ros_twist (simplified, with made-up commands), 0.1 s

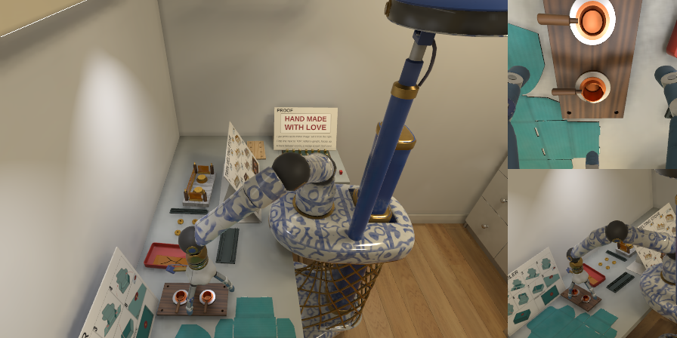R 445 303 82, -7 -1 -100, -51 -86 4, 142, tips 0 -82 146, 71 41 146, -71 41 146. Base. Camera 308 827 993, -1 -78 -62, -100 1 1

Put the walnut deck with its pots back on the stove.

twist: {linear: {x: -0.001, y: -0.005, z: -0.141}, angular: {x: 0.00, y: 0.00, z: 0.00}}
gripper: {position: 0.142}
thumb: {thumb_x: 0.000, thumb_y: 0.000, thumb_z: 0.000}
index: {index_x: 0.000, index_y: 0.000, index_z: 0.000}
middle: {middle_x: 0.000, middle_y: 0.000, middle_z: 0.000}
cmd_vel: {linear: {x: 0.000, y: 0.000}, angular: {z: 0.00}}
